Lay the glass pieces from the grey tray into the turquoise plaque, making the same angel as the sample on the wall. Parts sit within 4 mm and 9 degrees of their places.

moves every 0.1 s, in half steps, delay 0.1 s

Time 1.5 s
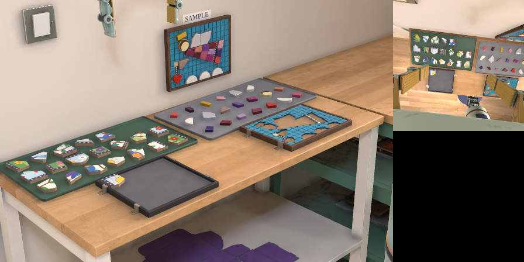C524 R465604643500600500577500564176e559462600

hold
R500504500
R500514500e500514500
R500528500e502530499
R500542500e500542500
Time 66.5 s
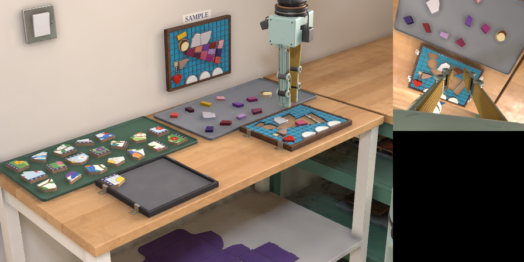C524 R562665680500600502550498586034e600485620

R499522450494484499500
R498520470496490501500
R501512487
R501502497
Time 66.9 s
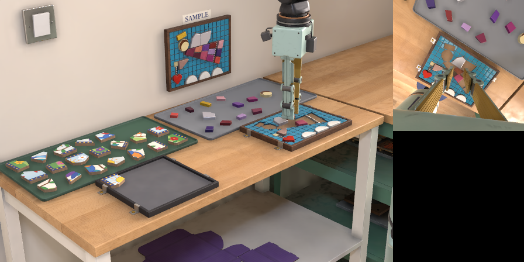C524 R562669670500600501541499591034e598485618

hold
hold
R500506500
R500512500
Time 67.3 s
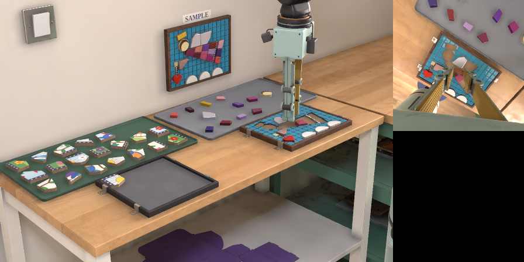C524 R562669670500600500541500591034e598485619

R500516500
R500514500
R500510500
R500506500
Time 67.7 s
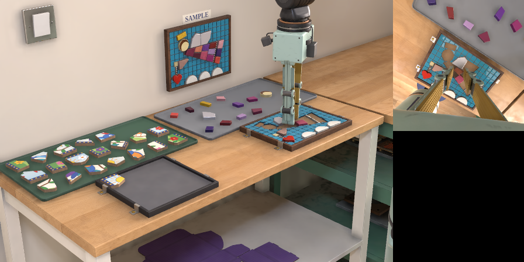C524 R562673670500600500541500591034e597486621

hold
hold
hold
R500500500500500500510
R500500500500500500506
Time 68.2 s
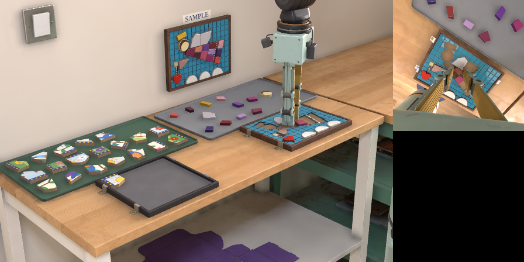C524 R562673670500600500541500591034e596486622

hold
hold
hold
hold
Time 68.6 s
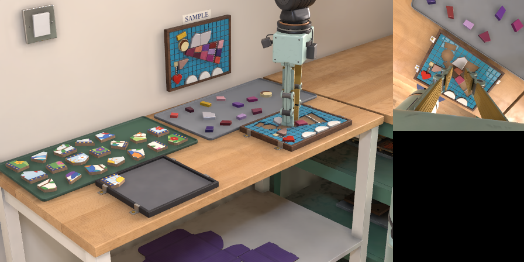C524 R562673670500600500541500591041e596486622

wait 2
R498488501500498500500
R494476502500494500509
R478468508500478500500
R458468517500458500500
